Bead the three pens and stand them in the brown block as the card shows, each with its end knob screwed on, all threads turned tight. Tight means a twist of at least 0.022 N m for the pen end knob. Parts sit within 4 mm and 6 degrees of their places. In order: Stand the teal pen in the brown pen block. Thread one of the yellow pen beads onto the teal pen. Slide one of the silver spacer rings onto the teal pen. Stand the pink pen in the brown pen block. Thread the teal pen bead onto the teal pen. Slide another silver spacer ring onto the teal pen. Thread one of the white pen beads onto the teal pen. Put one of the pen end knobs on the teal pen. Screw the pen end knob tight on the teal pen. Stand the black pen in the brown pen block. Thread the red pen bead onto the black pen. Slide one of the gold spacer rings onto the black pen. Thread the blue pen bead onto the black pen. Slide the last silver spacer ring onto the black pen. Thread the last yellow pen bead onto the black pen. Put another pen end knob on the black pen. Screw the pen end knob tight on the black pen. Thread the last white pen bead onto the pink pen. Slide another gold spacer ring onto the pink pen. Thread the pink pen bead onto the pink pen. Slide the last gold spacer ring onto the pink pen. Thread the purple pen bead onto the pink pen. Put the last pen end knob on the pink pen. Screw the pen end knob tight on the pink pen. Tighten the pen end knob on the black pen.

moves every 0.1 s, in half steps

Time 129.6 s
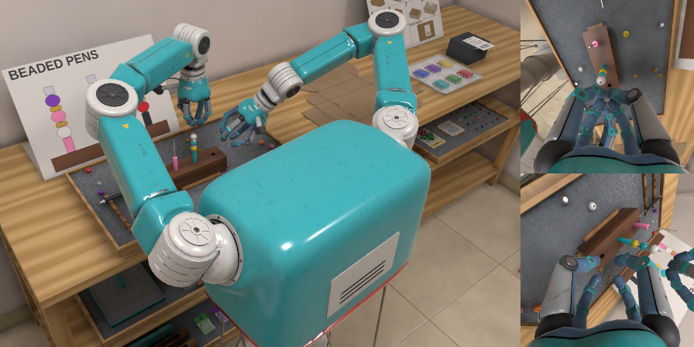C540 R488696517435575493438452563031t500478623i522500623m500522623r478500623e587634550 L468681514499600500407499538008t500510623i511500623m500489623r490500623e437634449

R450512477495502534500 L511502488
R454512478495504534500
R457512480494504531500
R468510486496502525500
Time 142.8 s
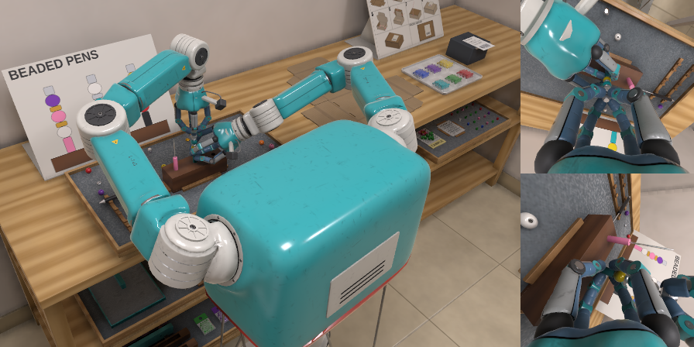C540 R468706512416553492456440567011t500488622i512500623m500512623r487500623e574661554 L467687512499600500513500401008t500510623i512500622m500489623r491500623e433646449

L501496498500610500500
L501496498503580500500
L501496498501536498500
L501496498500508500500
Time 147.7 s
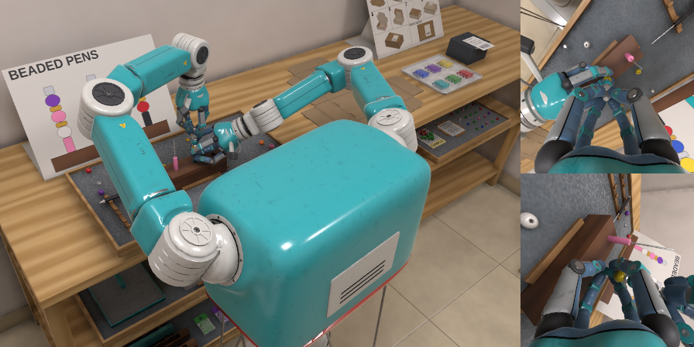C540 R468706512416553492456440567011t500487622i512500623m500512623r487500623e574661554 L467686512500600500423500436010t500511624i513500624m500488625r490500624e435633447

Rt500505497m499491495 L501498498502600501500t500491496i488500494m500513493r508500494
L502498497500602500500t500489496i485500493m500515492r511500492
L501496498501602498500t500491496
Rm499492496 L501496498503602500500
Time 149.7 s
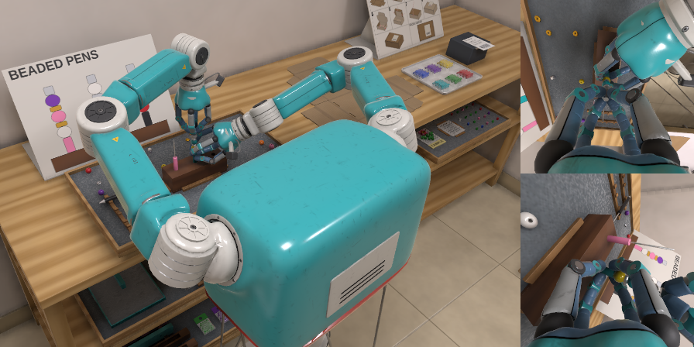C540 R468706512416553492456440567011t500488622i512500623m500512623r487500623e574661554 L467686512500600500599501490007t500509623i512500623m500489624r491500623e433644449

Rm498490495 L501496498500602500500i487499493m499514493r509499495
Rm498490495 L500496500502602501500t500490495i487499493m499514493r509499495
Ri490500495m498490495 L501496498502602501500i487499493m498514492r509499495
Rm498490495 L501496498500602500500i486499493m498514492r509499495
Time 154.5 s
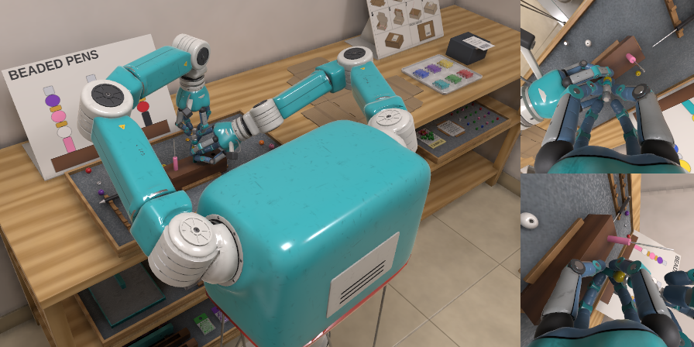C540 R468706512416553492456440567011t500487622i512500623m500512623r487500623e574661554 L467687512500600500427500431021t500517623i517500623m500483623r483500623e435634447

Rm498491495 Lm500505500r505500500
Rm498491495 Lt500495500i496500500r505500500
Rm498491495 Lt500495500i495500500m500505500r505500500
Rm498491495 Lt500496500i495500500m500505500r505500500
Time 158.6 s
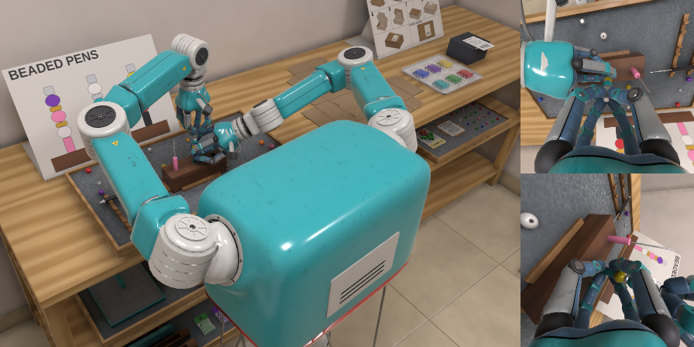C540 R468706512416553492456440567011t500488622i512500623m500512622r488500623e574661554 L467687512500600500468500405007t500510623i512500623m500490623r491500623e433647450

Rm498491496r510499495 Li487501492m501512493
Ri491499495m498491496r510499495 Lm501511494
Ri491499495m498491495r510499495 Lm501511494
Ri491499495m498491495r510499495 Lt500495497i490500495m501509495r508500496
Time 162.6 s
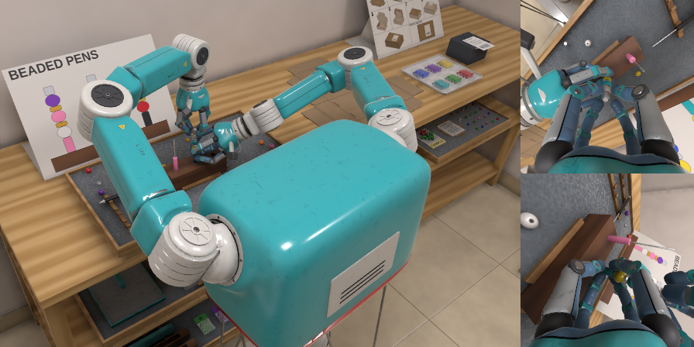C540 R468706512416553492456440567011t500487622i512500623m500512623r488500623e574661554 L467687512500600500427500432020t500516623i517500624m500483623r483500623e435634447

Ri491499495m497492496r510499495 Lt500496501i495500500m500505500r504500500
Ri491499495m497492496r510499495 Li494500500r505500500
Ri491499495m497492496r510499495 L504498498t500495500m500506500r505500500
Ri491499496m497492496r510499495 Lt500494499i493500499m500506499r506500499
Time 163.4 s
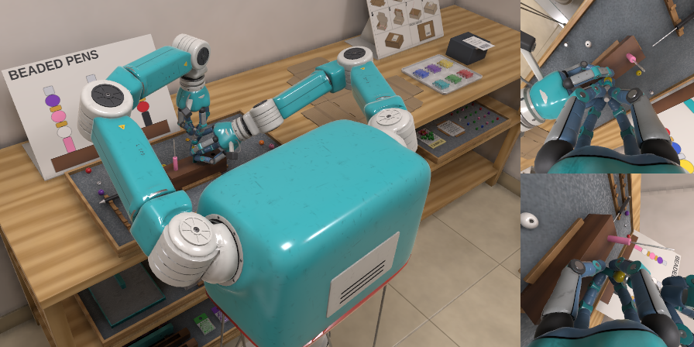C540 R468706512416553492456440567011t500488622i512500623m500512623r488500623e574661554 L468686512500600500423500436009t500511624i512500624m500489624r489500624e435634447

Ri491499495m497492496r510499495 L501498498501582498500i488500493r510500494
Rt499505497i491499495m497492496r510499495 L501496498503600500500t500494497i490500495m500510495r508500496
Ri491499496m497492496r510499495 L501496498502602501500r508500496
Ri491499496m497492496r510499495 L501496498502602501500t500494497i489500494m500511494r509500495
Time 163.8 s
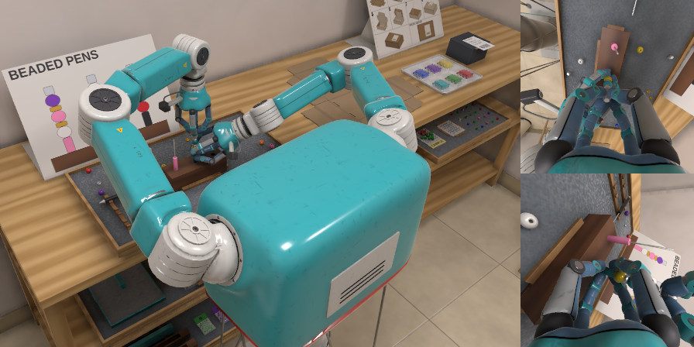C540 R468706512416553492456440567011t500487622i512500623m500512623r488500623e574661554 L468687512500600500400500505008t500510623i511500623m500489623r490500623e434637448

Ri491499496m497492496r510499495 L500496500502602501500t500493496i488500494m500512494r511500494
Ri491499495m497492496r510499495 L501496498503602500500t500492496i487500493m500513493
Ri491499495m497492496r510499495 L501496498501602498500
Ri491499495m497492496r510499495 L501496498500602500500
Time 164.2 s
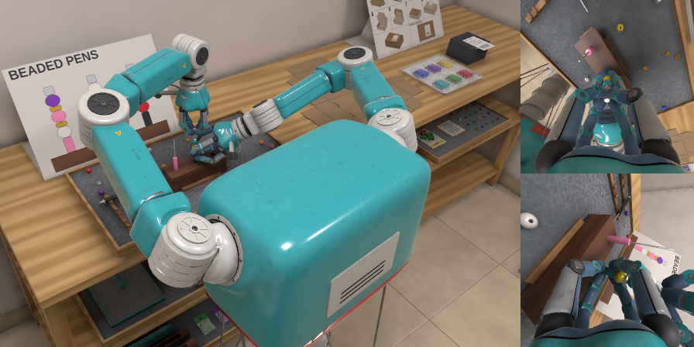C540 R468706512415553492456440567011t500487622i512500623m500512623r488500623e574661554 L467687512500600500432501573007t500510623i511500623m500489623r490500623e433639448

Ri491499496m497492496r510499495 L501496498502602501500
Ri491499496m497492496r510499495 L501496498503604500500
Ri491499496m497492496r510499495 L501496498503604500500
Ri491499495m498492496r510499495 L501496498502602501500
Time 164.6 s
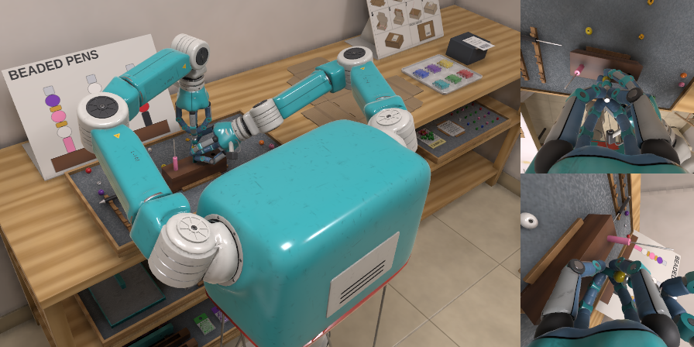C540 R468706512416553492456440567011t500487622i512500623m500512623r488500623e574661554 L467687512500600500503500600007t500510623i510500623m500489623r490500623e433641449

Ri491499495m498492496r510499495 L501496498502602501500
Ri491499495m498492496r510499495 L501496498503602500500
Ri491499495m498492496r510499495 L501496498501602498500
Ri491499496m498492496r510499495 L501496498500602500500
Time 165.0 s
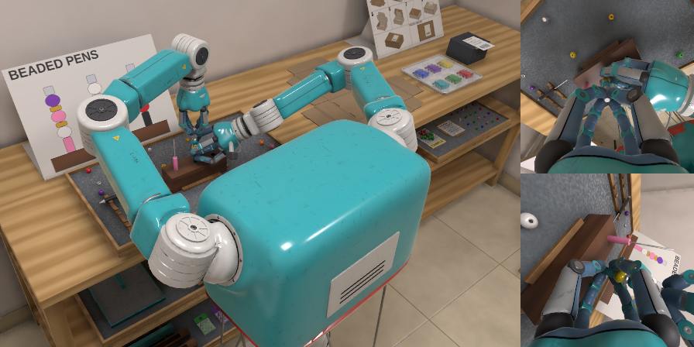C540 R468706512416553492456440567011t500488622i512500623m500512623r488500623e574661554 L467687512500600500572500569007t500510623i510500623m500490623r490500623e433643449

Ri491499496m498492496r510499495 L501496498502602501500
Ri491499496m498492496r510499495 L501496498503604500500
Ri491499495m498492496r510499495 L501496498503604500500
Ri491499495m498492496r510499495 L501496498502602501500
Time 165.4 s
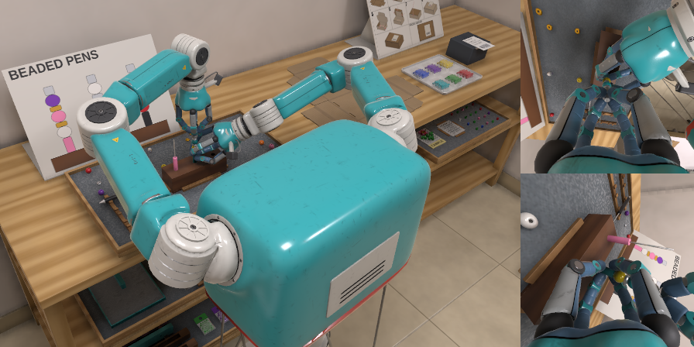C540 R468706512416553492456440567011t500488622i512500623m500512623r488500623e574661554 L468687512500600500600500499007t500510623i510500623m500490623r490500623e433645449

Ri491499495m498492496r510499495 L501496498502602501500
Ri491499495m498492496r510499495 L500496500500602500500
Ri491499495m498492496r510499495 L501496498500602500500
Ri491499496m498492496r510499495 L501496498503602500500
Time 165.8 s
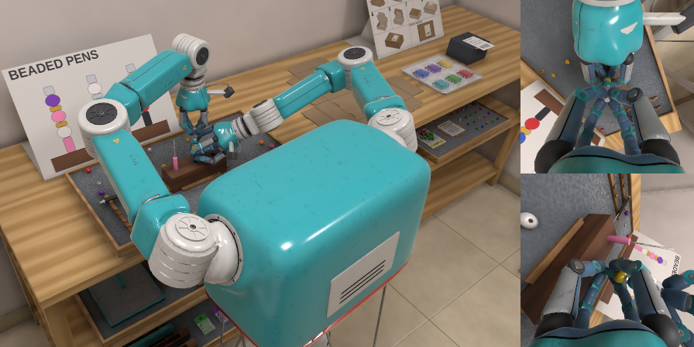C540 R468706512416553492456440567011t500487622i513500623m500512623r488500623e574661554 L468687512500600500571500429007t500510623i510500623m500490623r490500623e433646450

Rt500505498i491499495m498492496r510499495 L501496498503604500500
Ri491499495m498492496r510499495 L501496498502604501500
Ri490499495m498492496r510499495 L501496498502602501500
Ri490499495m498493497r509499496 L501496498500602500500
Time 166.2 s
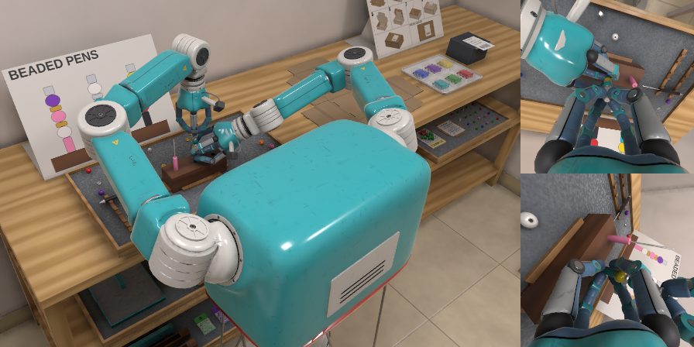C540 R468706512416553492456440567011t500487622i513500623m500511622r489500622e574661554 L468687512500600500501500400007t500510623i510500623m500490623r490500623e433647450

Ri490498495m498493497r509499496 L501496498500596500500
Ri490498495m498493497r509498496 L501496498502560501500
Ri490498495m498493497r509498496 L501496498i488500494m500511494r512500493
Ri490498495m498493497r509498496 L501496498500504500500
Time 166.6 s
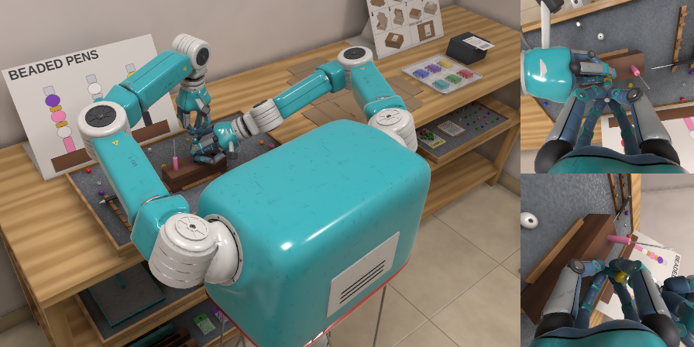C540 R468706512416553492456440567011t500487622i513500623m500511623r488500623e574661554 L467687512500600500465500406007t500510623i511500623m500490623r490500623e433647450

Ri490498495m498493497r509498496 L501496498500500500500
Ri490498495m498493497r509498496
Ri490498495m498493497r509498496
Ri490498495m498493497r509498496
Ri490498495m498493497r509498496
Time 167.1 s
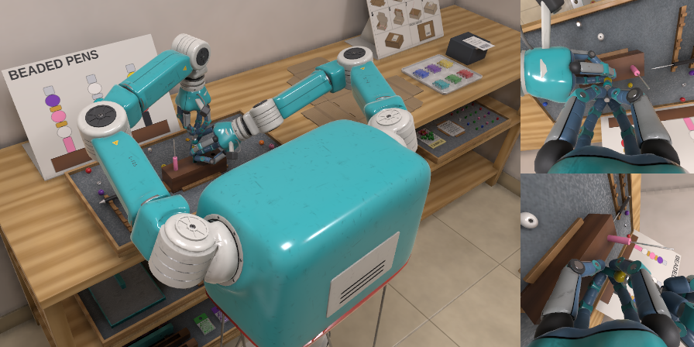C540 R468706512416553492456440567011t500487622i513500623m500511623r488500623e574661554 L468687512500600500466500406007t500510623i511500624m500490623r490500623e433647450

Rt500505498i491498496m498494497r507498497
Rt500502499i496499498m499498499r503499499
Rt500499500i501500500m500501500r499500500
Rt500498500i502500500m500502500r498500500
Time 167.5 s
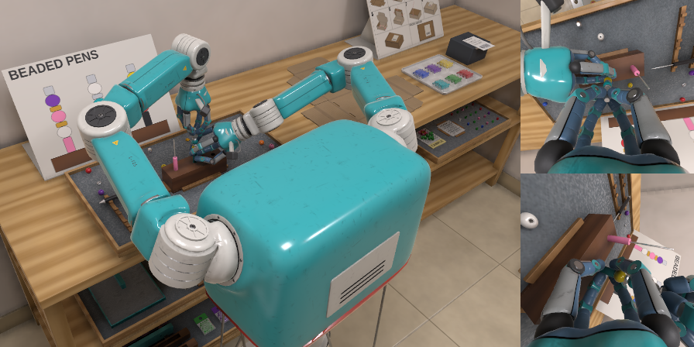C540 R468706512416553492456440567013t500486623i514500624m500512623r488500623e574661554 L467687512500600500466500406007t500510623i511500623m500490623r490500623e433647450

Rt500497500i503500500m500503500r497500500
Rt500496500i504500500m500504500r496500500 Lt500494497i491500496m500508497r508500496
Rt500493500i507500500m500509500r491500500 Lm500508496
Rt500495500m500507500r491500500 L501498498
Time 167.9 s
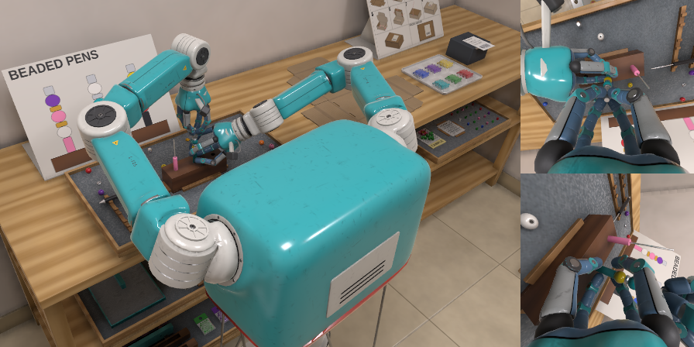C540 R468706511415553492456440567024t500480623i518500623m500518623r482500623e574661554 L467686512500600500465500406008t500510623i511500624m500489624r490500623e433647450

Rr494500501 Li491500495
hold
hold
R507494500
R514488501r501500500 L498498499
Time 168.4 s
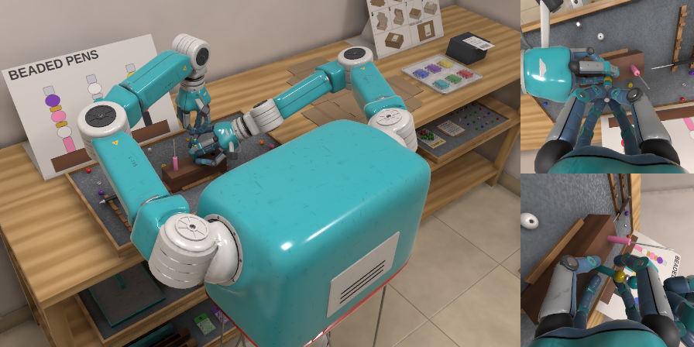C540 R469706512415553492456440567029t500479623i522500624m500521623r478500624e574661554 L467687512500600500465500406008t500510623i511500623m500489623r490500623e433647450

R524482501 L496500499
R532476501 L496500499
R524482501
hold
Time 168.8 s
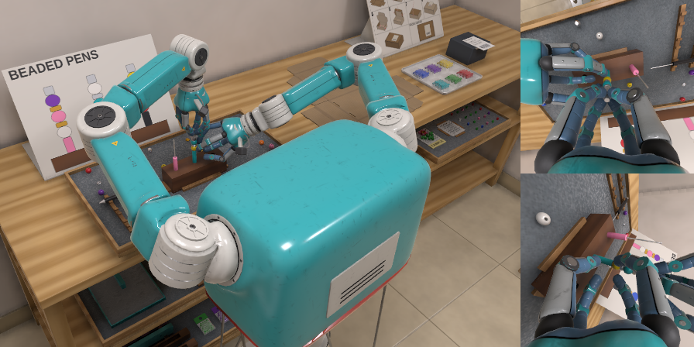C540 R474702512415553492456440567029t500479623i522500624m500521623r478500623e580658554 L467687512500600500465500406008t500510623i511500623m500489623r490500623e433647450

R503496500
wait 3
Rt500499501m500501500r499500500 Lt500496498i495500497m500505497r505500497
Lt500499500i499500500m500501500r501500500
Lt500501500i501500500m500499500r499500500
Lt500503500i502500500m500498500r497500500
Lt500504500i504500500m500496500r496500500
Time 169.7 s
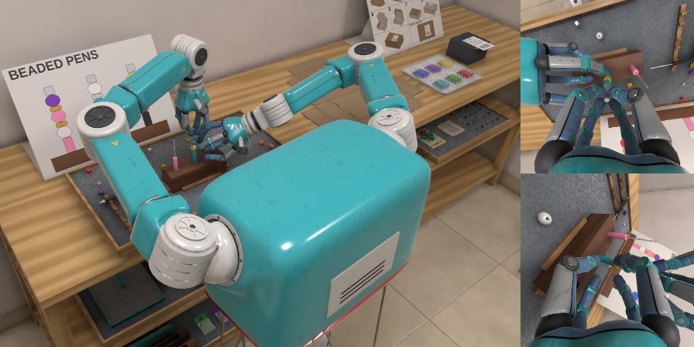C540 R474702512415553492456440567031t500478624i522500624m500522623r478500623e580658554 L467687512500600500465500406011t500512623i512500624m500488624r488500623e433647450

Lt500507500i507500500m500493500r494500500
Li506500500m500494500r494500500
hold
hold
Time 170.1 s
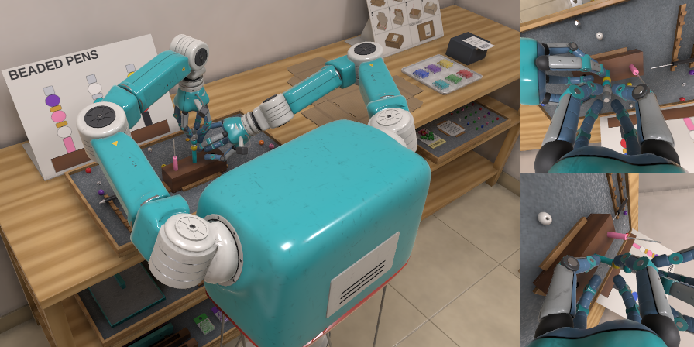C540 R474702512415553492456440567031t500478624i522500624m500522623r478500623e580658554 L467687512500600500465500406023t500518623i518500623m500482623r482500623e433647450

hold
hold
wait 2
L501496498
R507492500 L501492498
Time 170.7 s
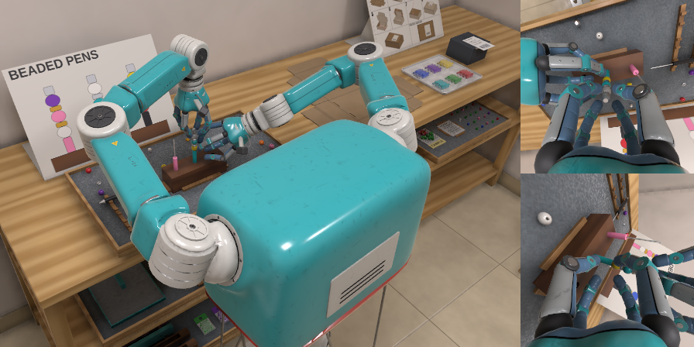C540 R474702512415553492456440567031t500478624i522500624m500522623r478500623e580658554 L467687512500600500465500406024t500519623i519500624m500481623r481500623e433647450

R526478502 L501486498
R540458500 L498478496500498500500
R540430497 L492464494500490500500
R529418492501496498500 L481458488500482500500
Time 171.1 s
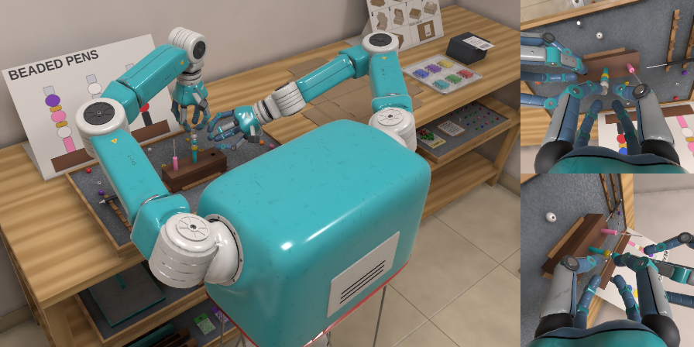C540 R481693512415553492456440567031t500478624i522500624m500522623r478500623e587650553 L466683511500600500468500405024t500519623i519500624m500481623r481500623e433645449

R516424489502486494500e517412480 L470468483500474500500
R506438489504478491500e510406477 L464482478500468500500
R500454493504474491500e502414474 L464490478500468500500e472488474
R501464496504474491500e498432476 L470494480500472500500e479482474
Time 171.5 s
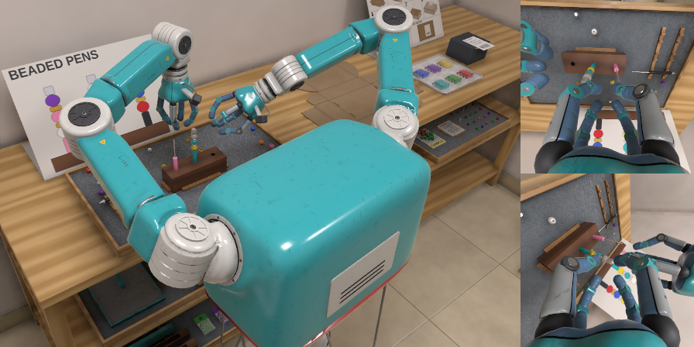C540 R483679510421559480442441556031t500478624i522500624m500522623r478500623e590631549 L457678507500600500493500400024t500519623i519500624m500481623r481500623e427642444

R501466496504476491500e500466487 L470498480500472500500e478486476
R501466496506472489500e497500500 L467502480500470500500
R500464493506468489500e491518508 L466506479500470500500
R502462491506466489500 L464512478500468500500
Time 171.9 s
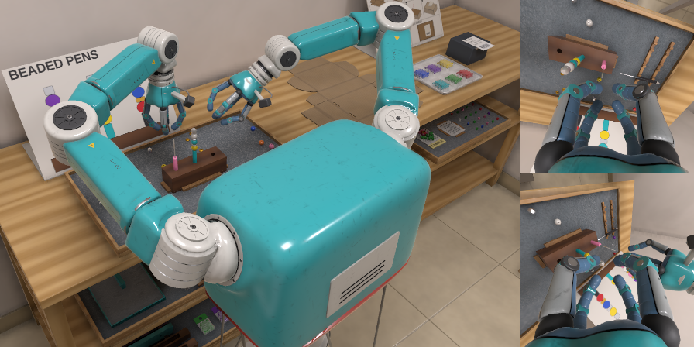C540 R483672509432565467427444540031t500478624i522500624m500522623r478500623e589629548 L450679503500600501515501401024t500519623i519500624m500481623r481500623e422640439

R501460488507464488500 L461516475500464500500
R501458488507464488500 L461518475498464499500
R500458490507466488500 L462520477498464499500
R502460491507466488500 L466520479500464500500
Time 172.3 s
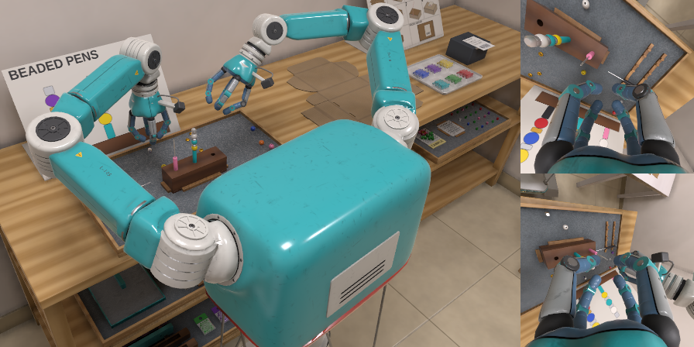C540 R484664507449573454415450516031t500478624i522500624m500522623r478500623e583630549 L441684498500600500542500409024t500519623i519500624m500481623r481500623e416643432

R500464490506470489500 L466522479500464500500
R500474493503478492500 L467526477500464500500
R502484494502486497500 L468528479499466502500
R502492494501492498500 L472528481500466500500
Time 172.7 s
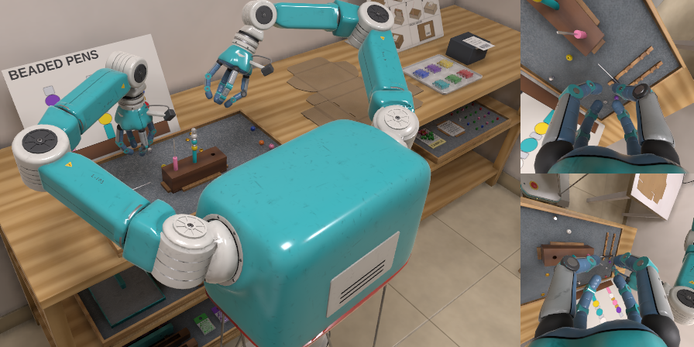C540 R484659505460576449411454501031t500478624i522500624m500522623r478500623e576629548 L434691494500600500565500424024t500519623i519500624m500481623r481500623e411646426

R501496498501496498500 L472528481500464500500
L469530481500464500500
R501498498 L472532484500464500500
L475534484500464500500
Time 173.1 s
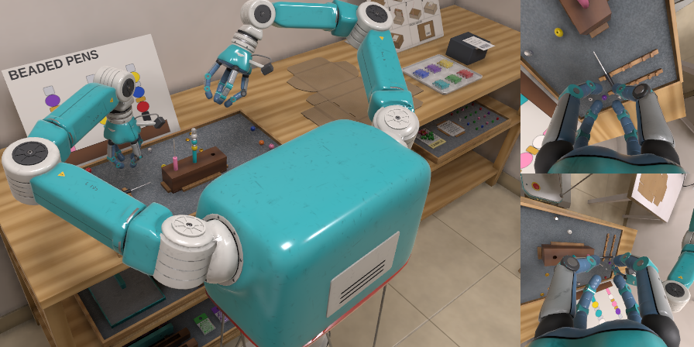C540 R484659505461577449411455500031t500478624i522500624m500522623r478500623e575629548 L427698490500600500583500445024t500519623i519500624m500481623r481500623e408649421

L475534484500466500500
L476536485500466500500
L478538486500464500500
L482538487500464500500
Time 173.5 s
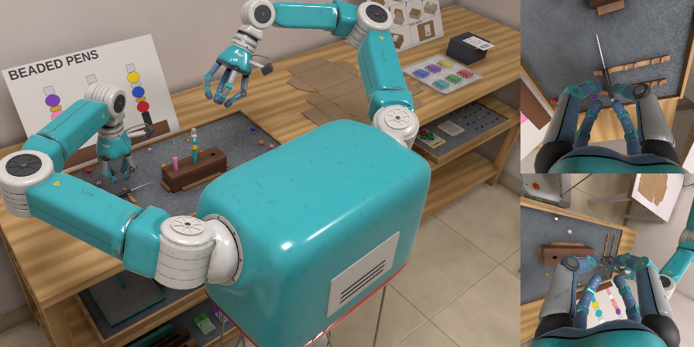C540 R484659505461577449411455500031t500478624i522500624m500522623r478500623e575629548 L423706488500600500594500465024t500519623i519500624m500481623r481500623e405653417

L486536489500468500500
L490528493500476500500
L495518496500482500500
L500510497500490500500
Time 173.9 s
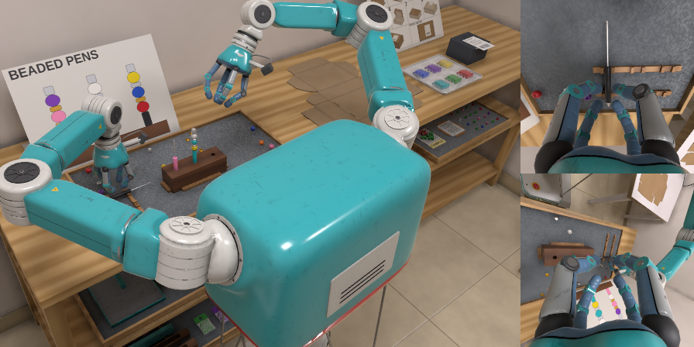C540 R484659505461577449411455500031t500478624i522500624m500522623r478500623e575629548 L420713486500600500599500486024t500519623i519500624m500481623r481500623e404657415

L501504498500496500500
L503500500500498500500
hold
hold
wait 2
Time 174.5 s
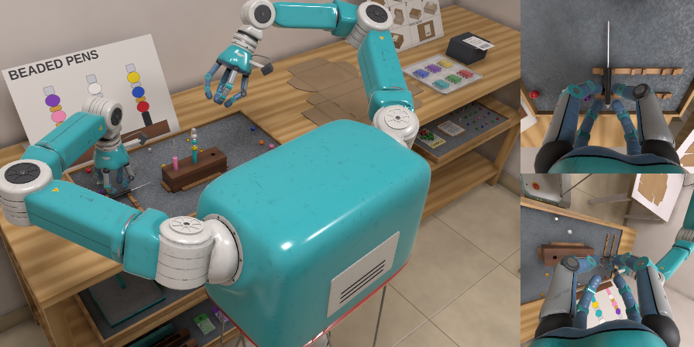C540 R484659505461577449411455500031t500478624i522500624m500522623r478500623e575629548 L420714486500600500599500487024t500519623i519500624m500481624r481500623e404657416

L500510497
L500524497500502500500
L502530497
L501528498
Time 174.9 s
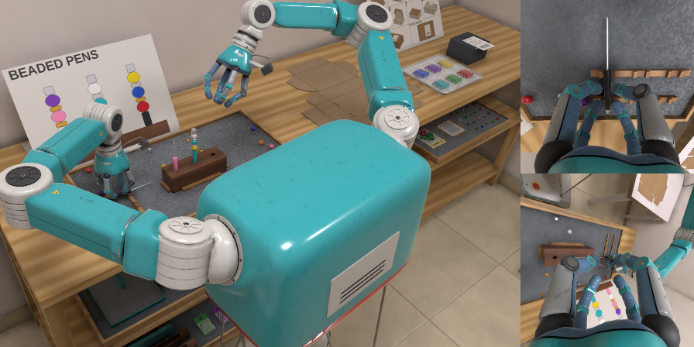C540 R484659505461577449411455500031t500478624i522500624m500522623r478500623e575629548 L420718486500600500599500486024t500519623i519500624m500481623r481500623e404659415

L501522498
L501514498
L501506498
hold
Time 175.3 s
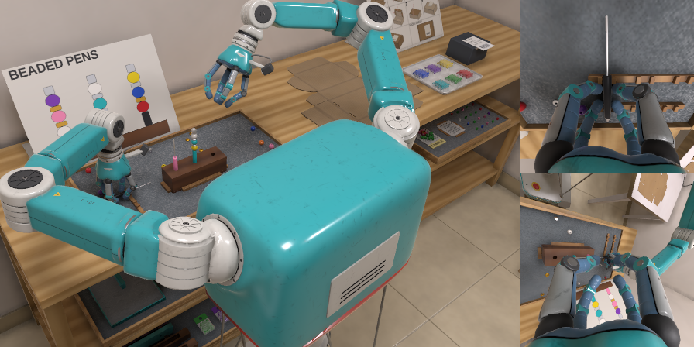C540 R484659505461577449411455500031t500478624i522500624m500522623r478500623e575629548 L420722486500600500599500486023t500519623i518500623m500482623r482500623e405661416

L500502497
hold
R498498496 Lt500495500i495500500m500503501r503500501
R487502490 Lt500494500m500504501r504500501
R474506481e475492494 Lt500494500i495500500m500505500
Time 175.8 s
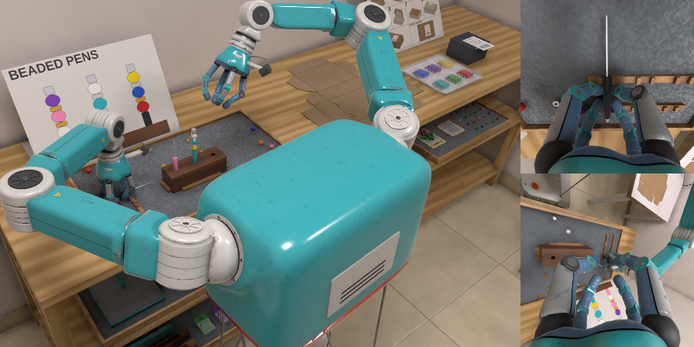C540 R482660504461577449411455500031t500478624i522500624m500522623r478500623e574630548 L420722486500600500599500486017t500515624i516500624m500485624r484500624e405661416

R465508473e463496492 Lt500499500i499500500m500501500r503500500
R462510471e459498491 Lt500496498i494500497m500506497r505500497
R468508479e466498492 Lt500493496i488500494m500511494r510500495
R479502484e479498494 Lr510500494
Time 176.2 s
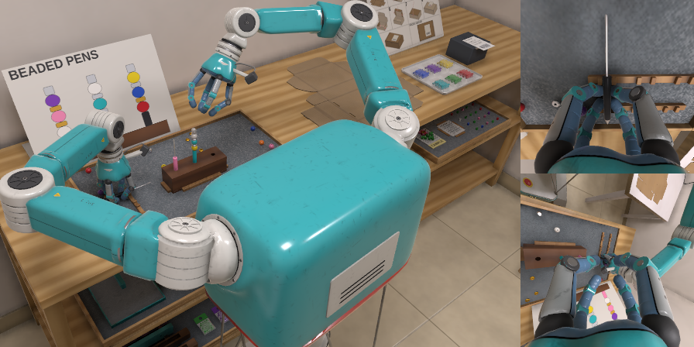C540 R475662499461577449411455500031t500478624i522500624m500522623r478500623e566628546 L420722486500600500599500486014t500513623i514500623m500486623r486500623e405662416

R492500491e490506500 Lr509500496
Re497504500 L498494499i491500496m500509496r508500496
L500482500i496500498
L503464500501500498500i498500500m500502500r501500500
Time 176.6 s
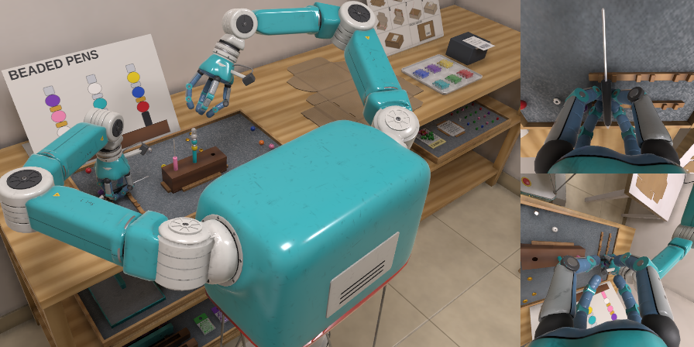C540 R474663499461577449411455500031t500478624i522500624m500522623r478500623e564629546 L420721486500600500599500486003t500509621i507500620m500492620r492500620e404661416

L510446497509496492500t500500502i501500503m500499503r499500503e493472480
L515432496518492483500
L526426495522490477500t500498502i499500502m500501502r500500502
L539430495524490475500t500496501i496500501m500504501r503500501
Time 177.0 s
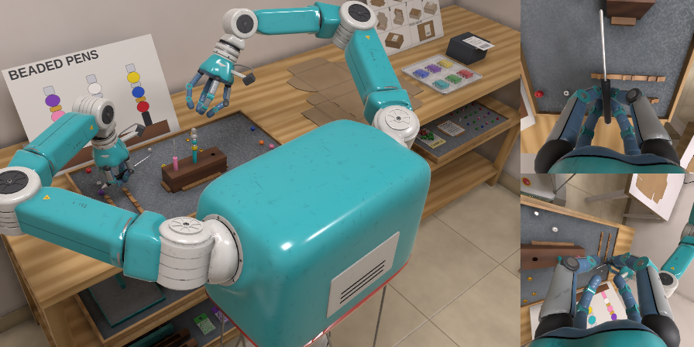C540 R474663498461577449411455500031t500478624i522500624m500522623r478500623e564629546 L425706486513598514599488491005t500509623i509500623m500491623r491500623e402656409

L548434493524490475500t500495500i495500500m500505500r504500500
L552438494525490474500t500494499i494500499m500506499r505500500
L558444493526490475500t500497499i496500498m500504498r503500499
R501498498 L560448493526490475500t500494497i491500495m500509495r508500496
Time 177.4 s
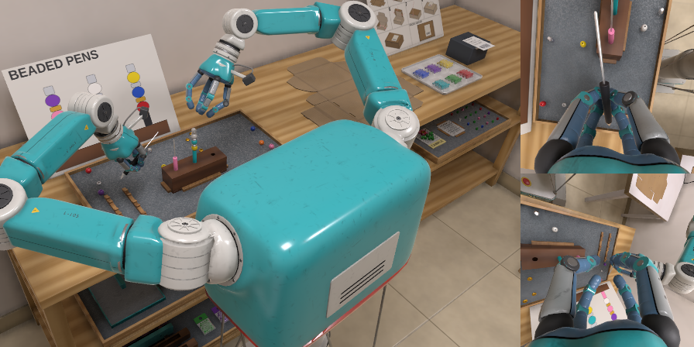C540 R474663499461577449411455500031t500478624i522500624m500522623r478500623e564629546 L437694485529590534596471495002t500507625i508500625m500492625r492500624e400655400

L563452493525490474500t500491494i487500492m500513492r511500492
L566458492525490474500r511500493
L570466493525490474500t500491495i487500493m500513493r511500494
R499502494 L570474493524490475500
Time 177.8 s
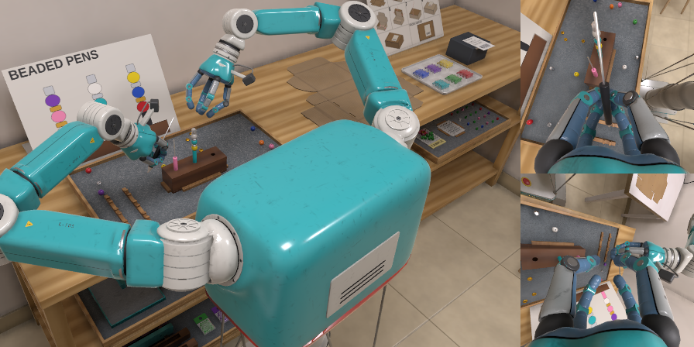C540 R474663498461577449411455500031t500478624i522500624m500522623r478500623e564629546 L452686484542574552589454495000t500506624i507500624m500494624r493500623e399657392

R487522480 L558484493520492480500
R475544466 L542494494514494485500
R475544466 L525500496507496490500r511500494
R482530477 L514500498505498496500
